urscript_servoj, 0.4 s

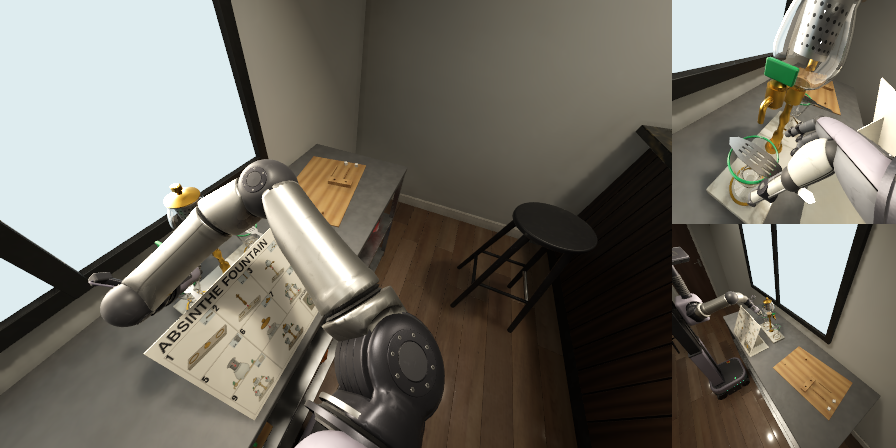R joints 114 27 50 102 68 84 -5, 564 -141 182, 51 5 -86, 3 -100 -4, 57, tips 13 -8 104, 13 86 105, 5 37 62, -8 34 55. Torso joints 828. Base. Head -61 46. Camera 91 -72 682, 33 -61 -72, -88 -48 0
servoj([1.9961, 0.4737, 0.8783, 1.7766, 1.1836, 1.4669, -0.0948])
rq_move(75)
set_thumb([0.013, -0.008, 0.104])
set_index([0.013, 0.086, 0.105])
set_middle([0.005, 0.037, 0.062])
set_ring([-0.008, 0.034, 0.055])
set_torso([0.828])
set_base([0.000, 0.000, 0.0000])
set_head([-1.0693, 0.7994])

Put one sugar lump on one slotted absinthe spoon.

servoj([2.1598, 0.5406, 0.9650, 1.9700, 1.2977, 1.6060, -0.0805])
rq_move(106)
set_thumb([0.013, 0.001, 0.106])
set_index([0.013, 0.078, 0.107])
set_middle([0.005, 0.037, 0.061])
set_ring([-0.008, 0.034, 0.054])
set_base([0.000, 0.000, -0.0001])
